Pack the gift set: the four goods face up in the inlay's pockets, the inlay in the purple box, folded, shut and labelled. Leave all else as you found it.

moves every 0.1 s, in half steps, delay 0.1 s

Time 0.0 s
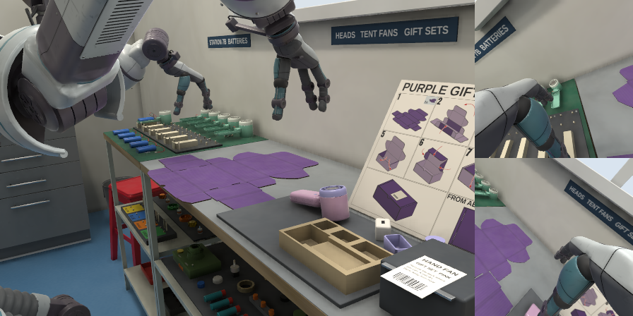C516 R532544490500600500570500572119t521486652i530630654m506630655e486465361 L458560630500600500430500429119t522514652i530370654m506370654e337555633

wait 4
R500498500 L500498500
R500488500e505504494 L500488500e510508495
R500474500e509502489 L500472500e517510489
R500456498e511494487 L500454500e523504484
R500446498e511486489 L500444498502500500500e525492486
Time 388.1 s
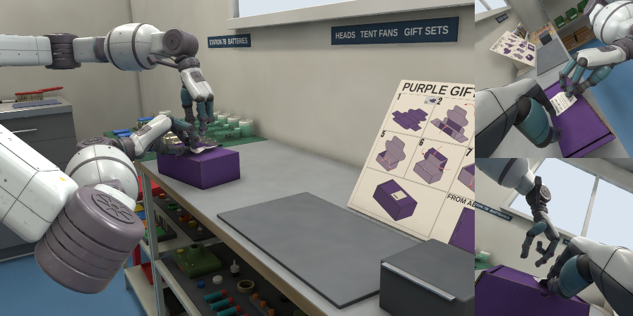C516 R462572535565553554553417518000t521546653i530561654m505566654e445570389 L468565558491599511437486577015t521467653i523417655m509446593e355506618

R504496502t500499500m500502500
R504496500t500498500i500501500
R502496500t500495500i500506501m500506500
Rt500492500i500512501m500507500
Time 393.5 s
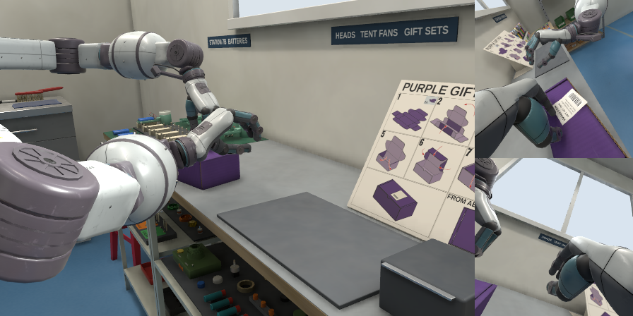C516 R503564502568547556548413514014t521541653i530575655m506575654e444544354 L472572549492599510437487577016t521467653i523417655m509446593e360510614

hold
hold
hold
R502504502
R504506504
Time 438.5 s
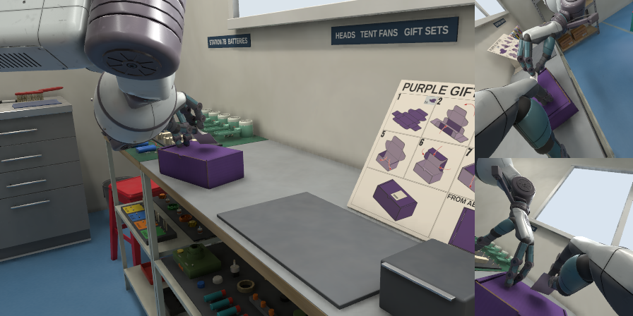C516 R467560537546562564537421549000t521550653i530565654m506566654e469498391 L445572569498599513437488577119t521514652i530371654m506370654e329499627

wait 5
R500504502506512500500
R498508504514524501500
R496512504520532502500m501496499
R498510504520532502500t500512496i500492497m501496498
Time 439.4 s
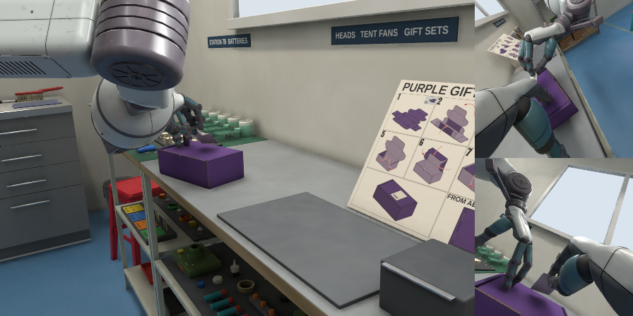C516 R466560537554557562543418538000t521550653i530565654m506566654e470506396 L445572569498599513437488577119t521514652i530371654m506370654e329499627

R498512504520532502500t500513495i500491497m501495498e503560560
R498512504518528500500t500514495 Lm499502501
R496520502516520497500
R496528498511512493500i499491496e492562519
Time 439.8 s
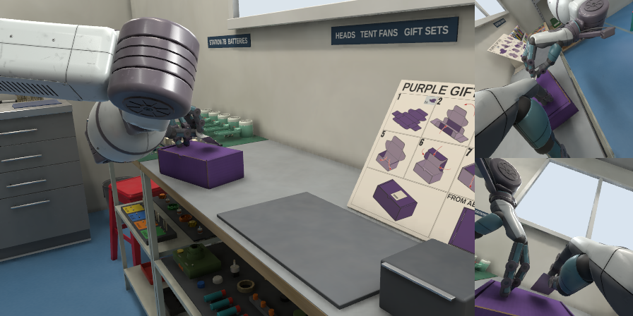C516 R466562537563551558549415521000t521551653i530565654m506566654e470514404 L445572569498599513437488577119t521514652i530371654m506370654e329499627

R494534495509504491500e488562501
R495530492507502493500t500512496i499493497e487556493
R496526494502500498500t500510497i499494498m500496498
R496524496496500504500t500509497
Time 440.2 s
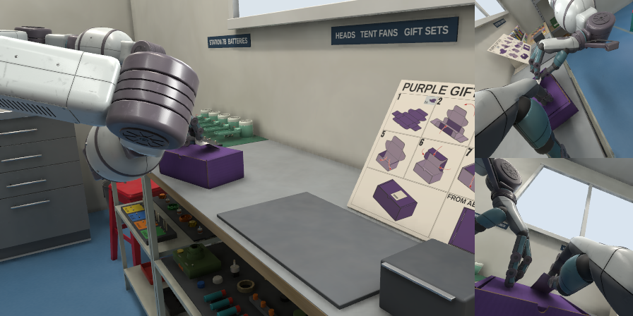C516 R465568536567545559546412514000t521550653i530565654m506566654e468527406 L445571569498599513438488577119t521514652i530371654m506370655e329499627

R498520498491500509500i500494498
R500520498489500513500 Lm500502501
R502512500491500511500
hold
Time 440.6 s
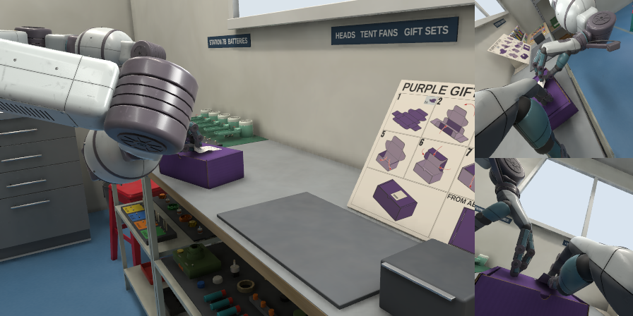C516 R465572536564552556551416519000t521550653i530565654m506566654e468527405 L445571569498599513438488577119t521514652i530371654m506370655e329499627

Rt500510496
hold
Rt500512496i499492497m500495498
Rt500507498i500496498m500497499
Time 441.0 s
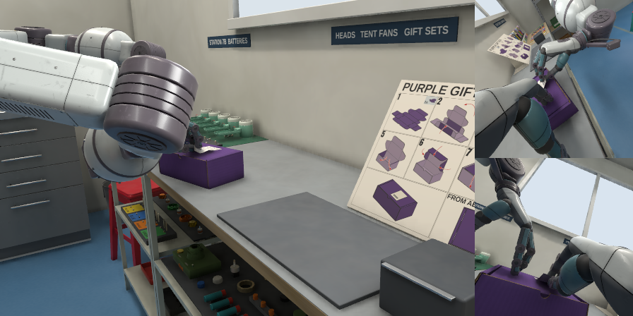C516 R465572535564553556552417520000t521550652i530565654m506567654e468526404 L445571569498599513438488577119t521514652i530371654m506370655e329499627

R502500502t500501500i500499500m500499500
R504498502t500499500i500501500m500501500
Ri500501500
R506498501t500499500i500501500m500502500
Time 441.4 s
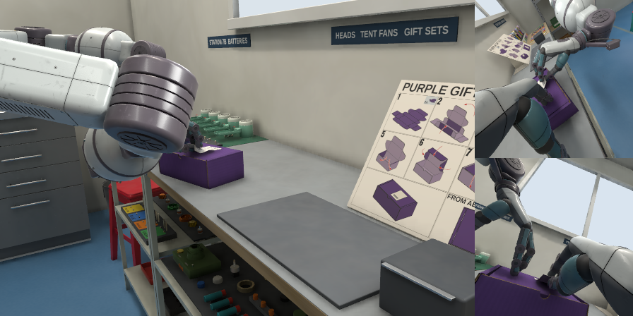C516 R465571535564553556552417520000t521549653i530566654m506567655e468526404 L445571569498599513438488577119t521514652i530371654m506370655e329499627

R504496504t500499500i500502500 Lm500502500
Rt500495500i500505500m500505500
R502498502t500491500i500508500m500507500
Rt500490500
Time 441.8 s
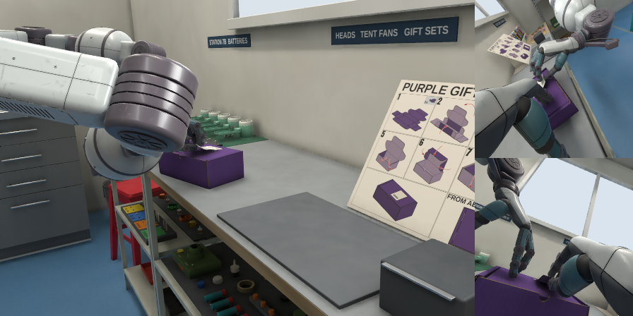C516 R466571536564553556552417520006t521545653i530570654m506572655e468526404 L445572569498599513438488577119t521514652i530371654m506370654e329499627

Rt500491500
Rt500494500m500501500
Ri500501500
hold
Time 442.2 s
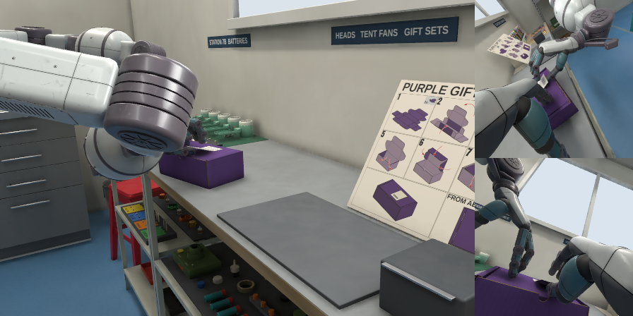C516 R466571536564553556552417520018t521537653i530575654m506575655e468526404 L445572569498599513437488577119t521514652i530371654m506370654e329499627

R498502500t501500501
R496502502 Lm500502501
Rt501501501
hold
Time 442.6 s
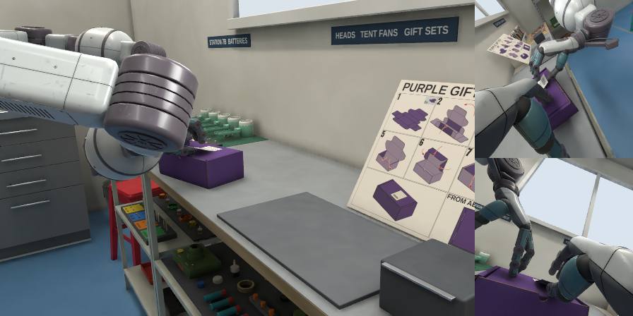C516 R465571536564553556552417520017t520538653i530575654m506575655e468526404 L445572569498599513437488577119t521514652i530371654m506370654e329499627

Rt501501500
Lm500501501
Rt502501500
Rt502501500
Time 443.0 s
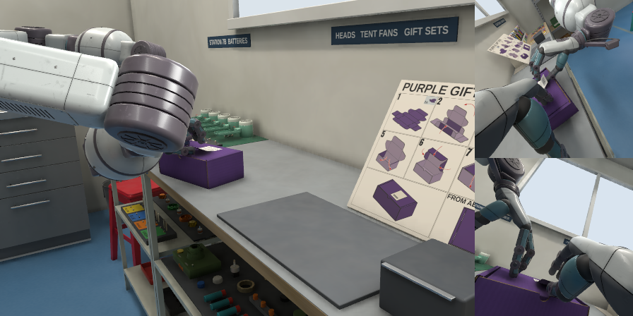C516 R465571536564553556552417520016t520539653i530575654m506575655e468526404 L445572569498599513437488577119t521514652i530371654m506370654e329499627

Rt502501500
Rt502501500
hold
hold
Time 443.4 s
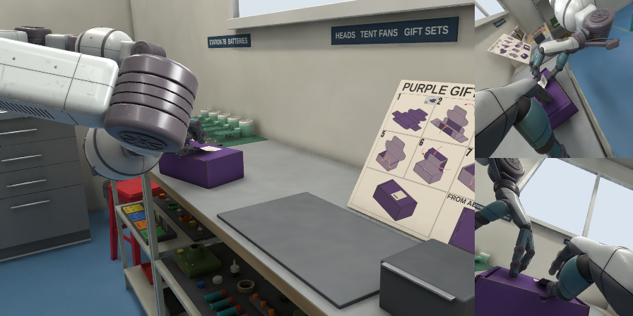C516 R465571536564553556552417520015t521540653i530575654m506575655e468526404 L445571569498599513437488577119t521514652i530371654m506370655e329499627

hold
L506492500502494504500
L516476497502488506500
Rt499501500 L535470491502488504500
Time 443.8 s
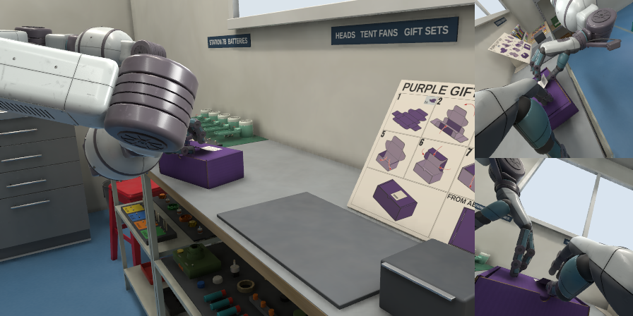C516 R465571536564553556552417520015t522540653i530575654m506575655e468526404 L445571569496599513436488576119t521514652i530371654m506371655e329499627

L549476486m500499499e547482488
Re502494502 L557486483e559486483
L558492479
L554498473500498500500
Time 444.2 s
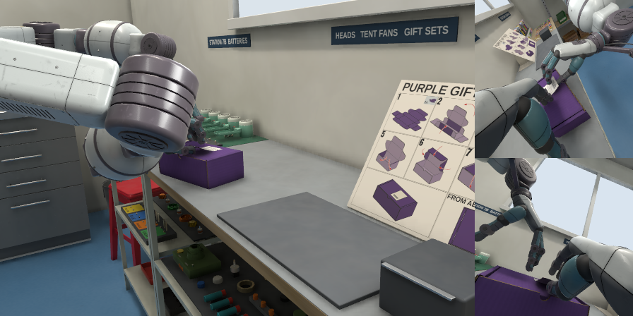C516 R465571536564553556552417520014t521541653i530575654m506575655e468526405 L455566566494599514433486573119t521514652i530371654m506370654e338496625

L546506468
L535510467
L526512472
L513520485e517502493
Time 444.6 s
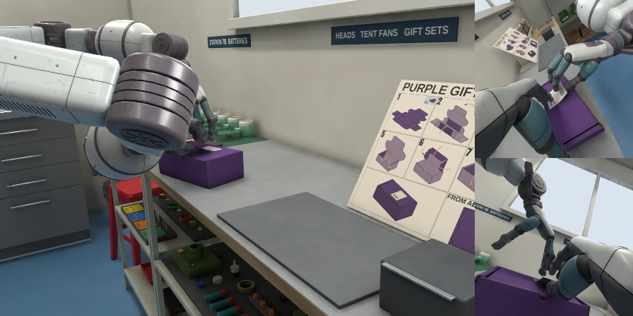C516 R465571536564553556552417520014t521541653i530575654m506575655e469525405 L464567560494599514433486572119t521514652i530371654m506370654e349496621

L506522496
R500500500 L500524500
L498522500
L498516500
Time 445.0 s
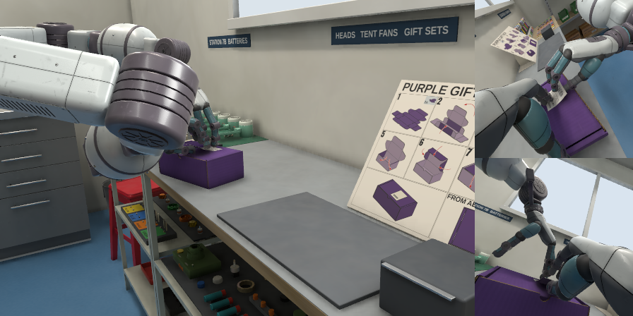C516 R465571536564553556552417520014t521541653i530575654m506575655e468525405 L465571558495599513432487572119t521514652i530371654m506370654e351498620

hold
Lm500499501
L500512502
hold
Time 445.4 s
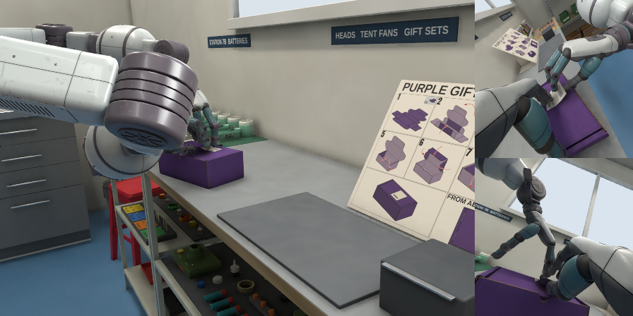C516 R465571536564553556552417520014t521541653i530575654m506575655e468525405 L465571558496599512432488573119t521514652i530371654m506371654e350498620

Lm500498501
hold
Lm500497501
hold
hold
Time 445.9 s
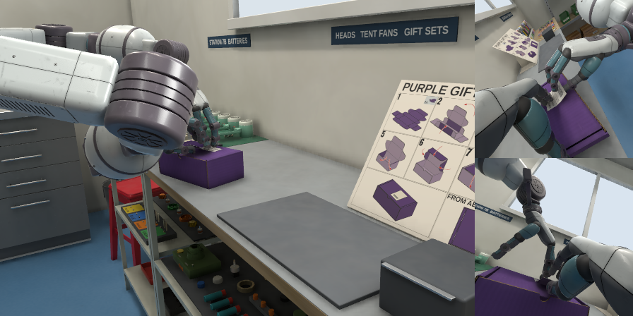C516 R465571536564553556552417520014t521541653i530575654m506575655e468525405 L465571558497599512432489573119t521514652i530371654m506371654e350498620

Lm500496501
hold
hold
Lm500495500
hold
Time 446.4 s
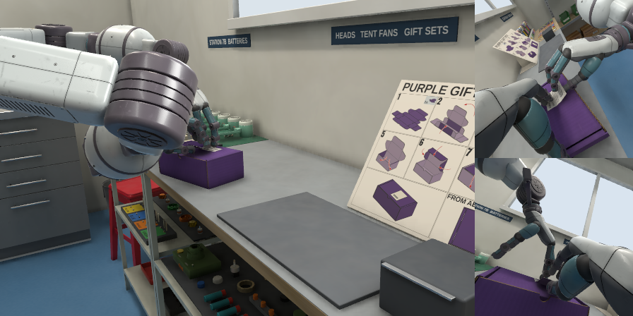C516 R465571536564553556552417520014t521541653i530575654m506575655e468525405 L465571558497599512432489573119t521514652i530371654m506371655e350498620

R498502498
R493502493 Lm500495500
R491502491500500498500
R491500489502500498500 Lm500494500
R491502491
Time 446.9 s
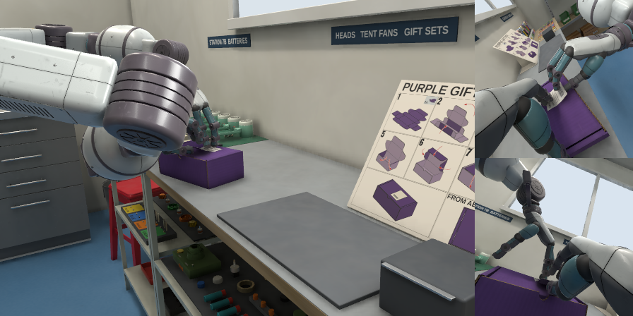C516 R464571535564553556552417520014t521541653i530575654m506575655e468526404 L465571558497599512432489573119t521514652i530371654m506371655e350498620

R491502491
R494502495 Lm500494499
hold
Lm500493499
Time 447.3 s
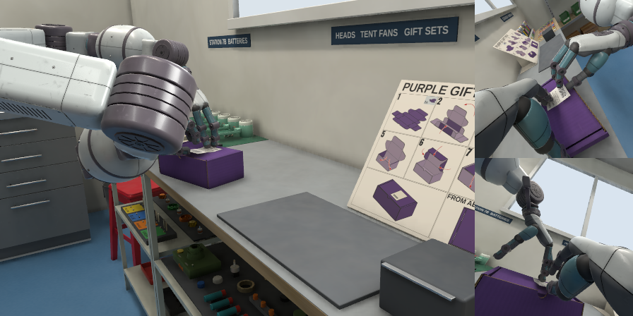C516 R462570533564552556551416519014t521541653i530575654m506575655e468527403 L465571558497599512432489573119t521514652i530371654m506370655e350498620

hold
hold
Lm499493499
hold
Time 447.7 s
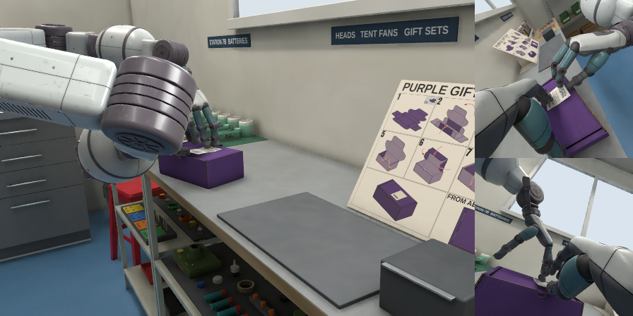C516 R462571533564552556551416519014t521541653i530575654m506575655e468527403 L465571559497599512432489572119t521514652i530371654m506370654e350498620

R504502500
hold
hold
Lm500495500
